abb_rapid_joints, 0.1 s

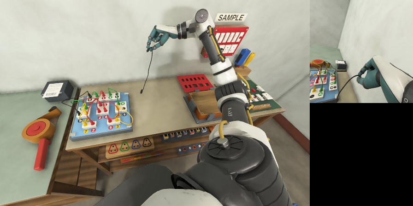R joints 43 63 89 111 -71 -17, 543 -391 320, 25 58 -78, 76 38 53, 0, tips 15 38 124, 17 55 126, 7 44 66, -10 42 59, -22 41 53. Torso joints 284. Base. Head -38 46. Camera 95 -55 578, 48 -42 -77, -61 -79 5
MoveAbsJ [43.3,63.4,89.2,110.5,-71.2,-17.1], vmax, fine, tool0;
g_MoveTo 0.0;
Set_thumb [14.6,37.9,124.4];
Set_index [16.5,54.9,125.8];
Set_middle [6.6,44.0,65.8];
Set_ring [-9.7,42.0,58.6];
Set_little [-21.6,40.9,53.1];
Set_torso [284.1];
Set_base [0.0,0.0,0.0];
Set_head [-37.9,46.2];

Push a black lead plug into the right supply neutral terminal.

MoveAbsJ [48.2,65.3,80.4,107.2,-78.2,-15.5], vmax, fine, tool0;
Set_thumb [15.6,44.3,122.7];
Set_index [17.5,48.3,123.7];
Set_middle [6.6,44.0,66.2];
Set_ring [-9.8,42.1,58.6];
Set_little [-21.3,40.9,53.0];
